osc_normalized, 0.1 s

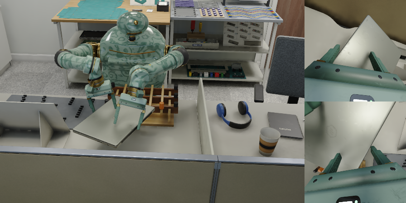R 665 -74 201, 7 22 -97, 15 -97 -20, 89. L 784 44 204, 54 -21 -81, -2 -97 24, 89. Base. Camera 1905 208 1007, -85 -5 -52, -6 100 1

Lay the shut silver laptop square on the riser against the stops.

[-0.034, 0.014, 0.003, 0.001, -0.002, -0.018, -0.54, -0.025, 0.003, 0.003, 0.002, -0.003, -0.021, -0.55, 0.000, 0.000, 0.000]
